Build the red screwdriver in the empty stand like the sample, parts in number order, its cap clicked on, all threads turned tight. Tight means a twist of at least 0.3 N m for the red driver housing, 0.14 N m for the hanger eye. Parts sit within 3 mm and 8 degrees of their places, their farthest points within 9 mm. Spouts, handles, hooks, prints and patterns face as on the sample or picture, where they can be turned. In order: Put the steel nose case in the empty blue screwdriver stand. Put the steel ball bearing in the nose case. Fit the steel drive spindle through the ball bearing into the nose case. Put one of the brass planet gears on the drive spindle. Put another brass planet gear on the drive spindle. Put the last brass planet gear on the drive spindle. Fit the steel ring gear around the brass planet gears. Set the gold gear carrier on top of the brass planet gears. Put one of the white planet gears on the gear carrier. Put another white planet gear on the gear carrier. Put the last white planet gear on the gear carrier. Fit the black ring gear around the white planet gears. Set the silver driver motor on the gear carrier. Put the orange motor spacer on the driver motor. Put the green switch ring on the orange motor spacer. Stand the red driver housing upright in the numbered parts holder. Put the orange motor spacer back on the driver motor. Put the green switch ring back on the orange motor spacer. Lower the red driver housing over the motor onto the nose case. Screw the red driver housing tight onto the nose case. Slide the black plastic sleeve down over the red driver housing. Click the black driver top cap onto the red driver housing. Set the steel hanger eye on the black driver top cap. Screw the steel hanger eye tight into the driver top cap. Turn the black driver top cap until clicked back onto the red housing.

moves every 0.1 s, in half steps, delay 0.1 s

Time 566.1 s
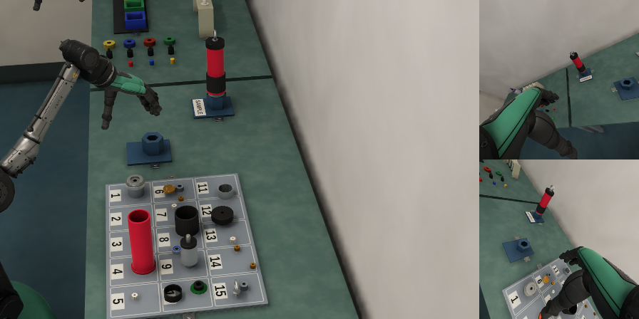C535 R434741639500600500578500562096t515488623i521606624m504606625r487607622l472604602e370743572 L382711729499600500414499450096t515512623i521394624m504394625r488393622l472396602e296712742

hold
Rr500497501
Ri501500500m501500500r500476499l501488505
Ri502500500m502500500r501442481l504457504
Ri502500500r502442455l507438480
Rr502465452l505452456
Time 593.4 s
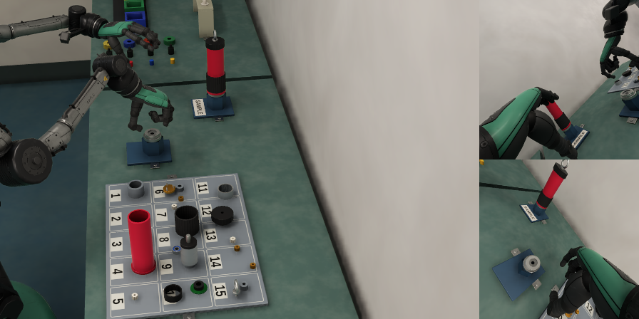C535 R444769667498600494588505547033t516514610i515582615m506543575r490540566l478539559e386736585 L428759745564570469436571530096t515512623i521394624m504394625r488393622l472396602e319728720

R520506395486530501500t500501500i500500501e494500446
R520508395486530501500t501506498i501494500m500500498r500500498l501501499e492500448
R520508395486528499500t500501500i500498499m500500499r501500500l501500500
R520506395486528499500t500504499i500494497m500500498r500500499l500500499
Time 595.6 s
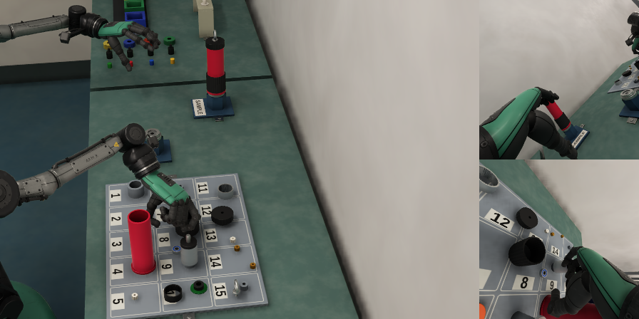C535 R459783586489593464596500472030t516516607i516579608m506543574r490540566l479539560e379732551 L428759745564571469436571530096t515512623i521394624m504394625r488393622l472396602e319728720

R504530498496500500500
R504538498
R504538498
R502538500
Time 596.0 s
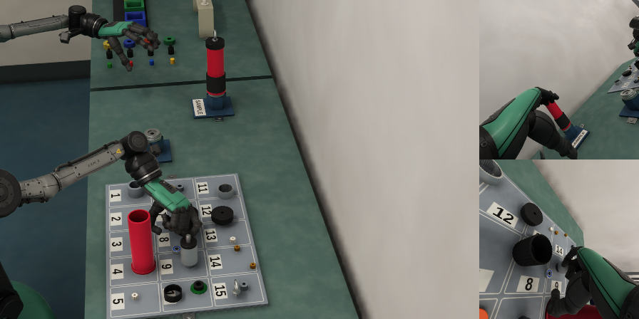C535 R460789586489592462596500472030t516516607i516579608m506543574r490540566l479539560e379733553 L428759745564571469436571530096t515512623i521394624m504394625r488393622l472396602e319728720

R500536500
R498530500
R500522500
R500512500
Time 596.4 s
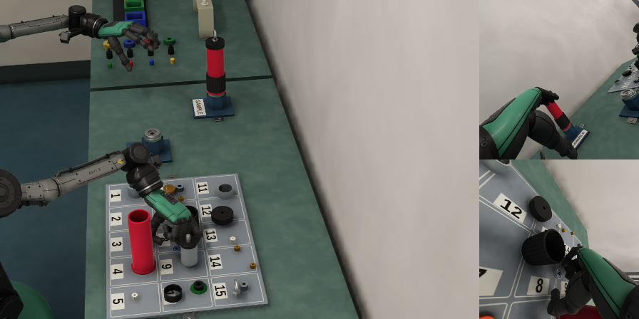C535 R460796586489592462596500472030t516516607i516579608m506543574r490540566l479539560e378734555 L428759745564571469436571530096t515512623i521394624m504394625r488393622l472396602e319728720

hold
hold
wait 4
Rt501504499i501495500
hold
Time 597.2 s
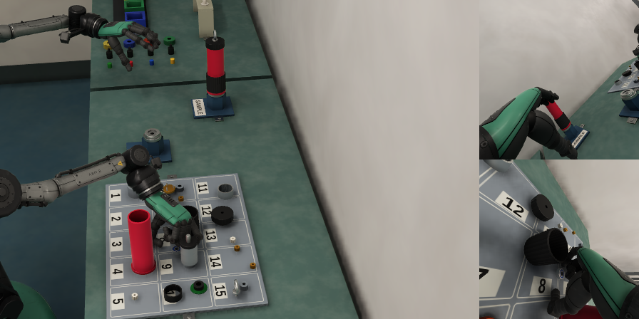C535 R460797586489592463596500472030t516516607i516578608m506543574r490540566l479539560e378734555 L428759745564571469436571530096t515512623i521394624m504394625r488393622l472396602e319728720

Rt500504499i500495500
Rt500504500i500495500
Ri500495500
Ri501495500
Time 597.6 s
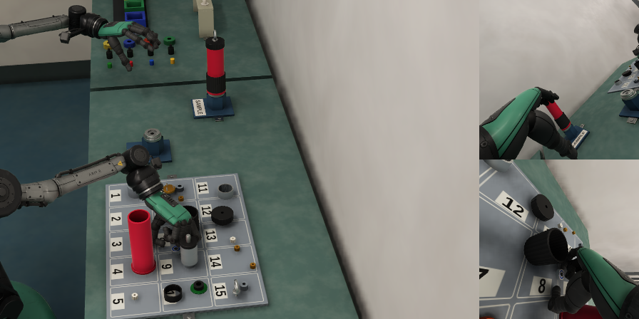C535 R460797586489592462596500472021t516521606i517571608m506543574r490540566l479539560e378734555 L428759745564571469436571530096t515512623i521394624m504394625r488393622l472396602e319728720

Rt501502500i501495500
Rt501503500i501495500
Rt500504500i500495500
Rt500504500i500495500
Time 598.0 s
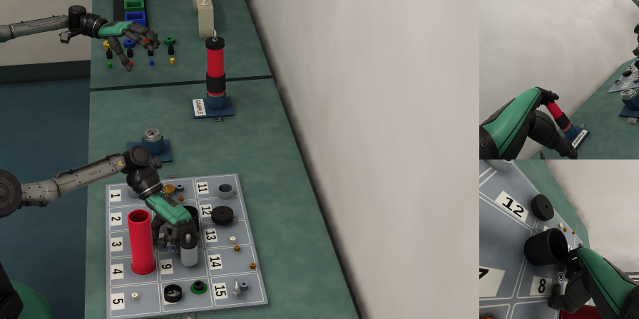C535 R460797586489592462596500472015t517525607i518565608m506543574r490540566l479539560e378734555 L428759745564571469436571530096t515512623i521394624m504394625r488393622l472396602e319728720

Rt500504500i500495500
Rt501504500i501495500
Rt501504500i501495500
Rt500500499i500498499
Rt500502498i500497497m500500497r500500497l500500498
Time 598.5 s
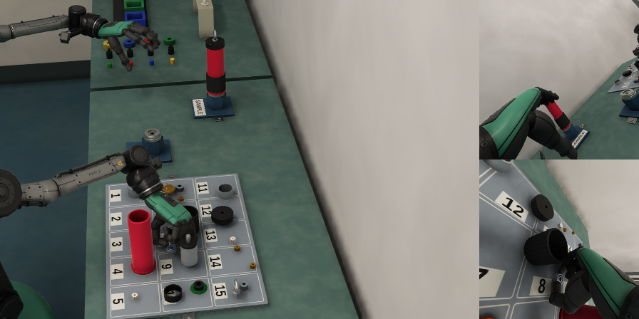C535 R460797586489592462596500472008t517529607i518560609m506543574r490540566l479539560e378734555 L428759745564570469436571530096t515512623i521394624m504394625r488393622l472396602e319728720

hold
Rt500504499i501495498m500500497r500500497l501500497
Rm500500497r500500497
Rm500500497r500500497l501500498
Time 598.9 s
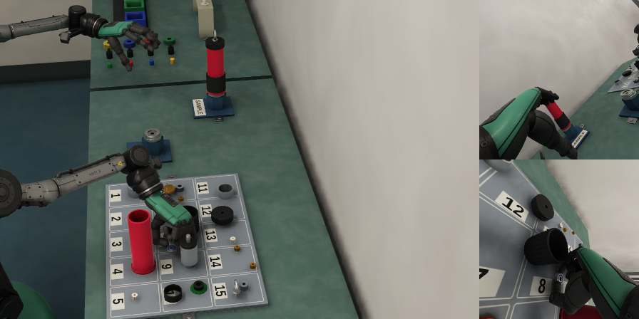C535 R460797586489592462596500472008t518529607i518561608m506543571r490540563l479539558e378734555 L428759745564571469436571530096t515512623i521394624m504394625r488393622l472396602e319728720

Rm500500497l500500498
hold
Rm500501498r500501498l500501498
R500498500
R500484500
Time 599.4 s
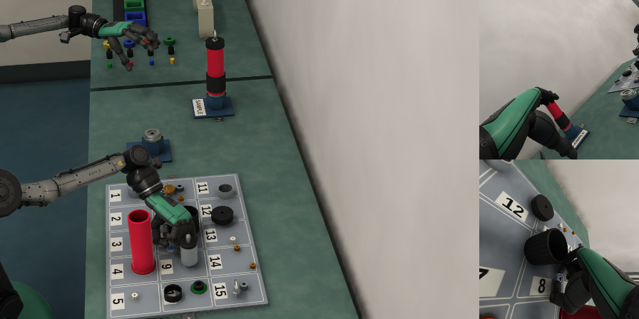C535 R460797586489592463596500472008t518530607i518561609m506544567r490541560l479540554e378734555 L428759745564570469436571530096t515512623i521394624m504394625r488393622l472396602e319728720

R500468500
R500454500
R500448500
R498446504e509488486
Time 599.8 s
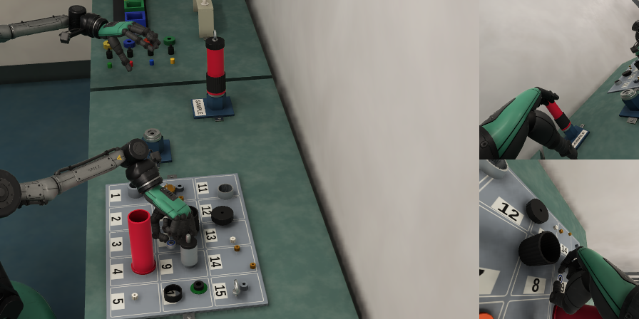C535 R460791586489592463596500472008t518530607i518561609m506544566r490541559l479540554e378733554 L428759745564571469436571530096t515512623i521394624m504394625r488393622l472396602e319728720

R497446514502496500500
R493450540504484502500
R487458569506472502500
R483470583506466502500
